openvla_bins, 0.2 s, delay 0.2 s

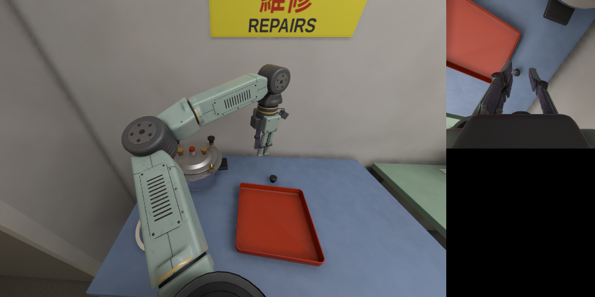R 141 -2 570, 1 79 62, -34 -58 74, 32. Base. Camera 560, 0 -79 -61

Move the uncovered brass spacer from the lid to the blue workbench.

87 132 123 128 167 157 68 128 128 128
